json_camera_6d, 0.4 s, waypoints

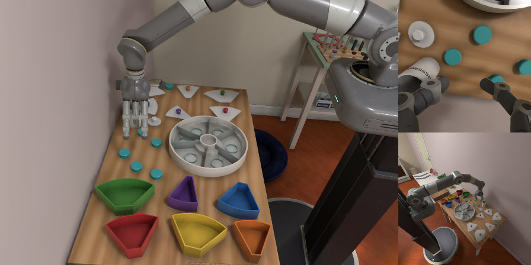R -231 -56 1122, -10 77 63, 13 64 -76, 49, tips 0 -37 175, 30 123 159, 0 35 178, -30 123 159. Camera 812, 9 -76 -65
{"arm": {"position": [-0.231, -0.056, 1.122], "rotation": [0.987, -0.002, 0.163, 0.126, 0.638, -0.760], "gripper": 0.049, "thumb": [0.000, -0.037, 0.175], "index": [0.030, 0.123, 0.159], "middle": [0.000, 0.035, 0.178], "ring": [-0.030, 0.123, 0.159]}}

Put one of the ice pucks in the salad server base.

{"arm": {"position": [-0.222, -0.049, 1.160], "rotation": [0.926, 0.303, -0.226, -0.363, 0.547, -0.754], "gripper": 0.049, "thumb": [0.000, -0.037, 0.175], "index": [0.030, 0.125, 0.156], "middle": [0.000, 0.036, 0.178], "ring": [-0.030, 0.125, 0.156]}}
